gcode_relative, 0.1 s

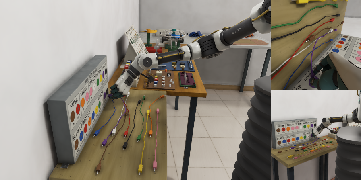R 463 -625 60, 56 -58 -60, 48 81 -34, 1, tips 15 35 125, 16 58 126, 6 44 66, -10 42 59, -22 40 54. Base. Camera 752 303 532, -37 -83 -42, -91 41 0

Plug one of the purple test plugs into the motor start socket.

G91 G1 X1.8 Y-1.4 Z-0.2 A0.0 B0.0 C0.0 S0.6
